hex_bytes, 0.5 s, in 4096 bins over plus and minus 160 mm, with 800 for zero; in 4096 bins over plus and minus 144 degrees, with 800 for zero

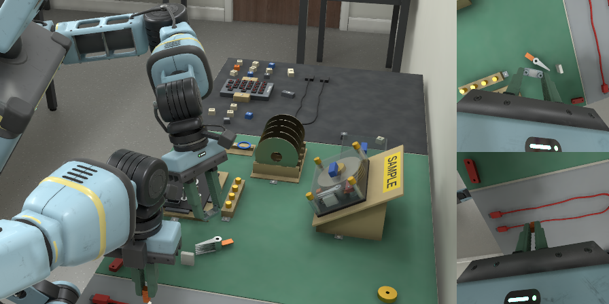R -132 694 747, 0 100 0, 98 0 -19, 9. L -40 685 952, 23 95 -22, -72 1 -69, 37. Base. Camera 765, 0 51 86, 100 0 0

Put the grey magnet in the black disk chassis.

800800800800800800FFF37A5606D588981767DFFF800800800
